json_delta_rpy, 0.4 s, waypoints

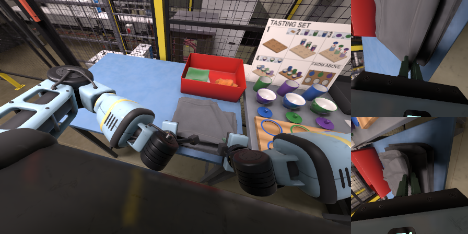R 411 -124 72, 65 4 -76, -76 -4 -65, 9. L 405 84 71, 65 2 -76, -76 -5 -65, 7. Base. Head 14 54. Camera 183 18 504, 56 14 -81, 25 -97 0

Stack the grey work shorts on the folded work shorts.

{"right": {"position": {"x": -11.5, "y": -0.3, "z": -19.6}, "rotation": {"roll": -0.1, "pitch": -1.0, "yaw": 0.0}, "grip": 0.05}, "left": {"position": {"x": -11.1, "y": 0.6, "z": -19.8}, "rotation": {"roll": 0.2, "pitch": -0.9, "yaw": -0.1}, "grip": 0.04}, "base": {"forward": -0.1, "left": 0.0, "turn_left": 0.0}}
